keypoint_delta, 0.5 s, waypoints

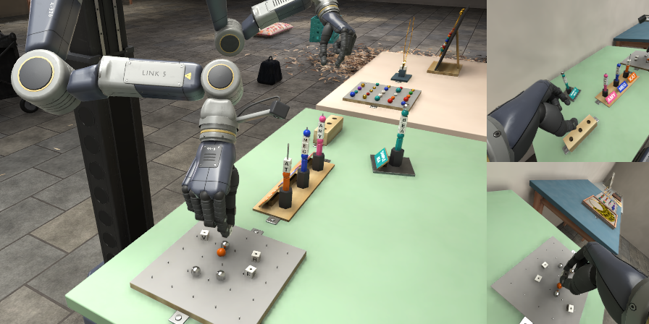R -27 411 553, 14 99 -4, -31 0 -95, 4, tips 15 32 124, 16 58 126, 6 44 72, -10 40 64, -22 40 58. L 241 282 1130, -21 91 -36, -63 15 76, 18, tips 15 -23 124, 15 -71 126, 6 -43 74, -10 -40 66, -21 -39 59. Base. Camera 487, 0 47 88, 100 0 0

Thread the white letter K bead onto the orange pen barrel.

R522443528492500508510500515t501503499i500497499m500500500r500500500l500500500 L500500500504500497498501504t500500500i500501499m500500500r500500500l500500500 B500500500
